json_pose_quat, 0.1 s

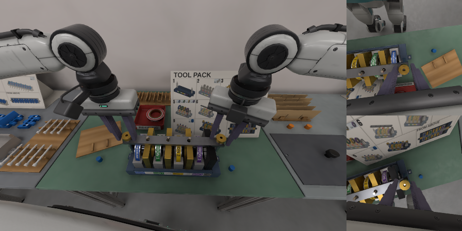R 381 -103 158, 0 0 -100, -31 -95 0, 40. L 337 202 157, 0 0 -100, -16 99 0, 40. Base. Head 10 46. Camera 150 14 478, 69 12 -72, 17 -99 0
{"right": {"position": [0.381, -0.103, 0.158], "rotation": [0.001, -0.987, 0.158, -0.001], "gripper": 0.040}, "left": {"position": [0.337, 0.202, 0.157], "rotation": [0.001, 0.080, -0.997, 0.001], "gripper": 0.040}, "base": [0.000, 0.000, 0.000], "head": [0.170, 0.801]}

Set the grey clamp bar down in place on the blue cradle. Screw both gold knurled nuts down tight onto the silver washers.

{"right": {"rotation": [0.001, -0.997, -0.081, -0.001]}, "left": {"position": [0.337, 0.202, 0.158], "rotation": [0.001, 0.315, -0.949, 0.001]}, "head": [0.169, 0.800]}
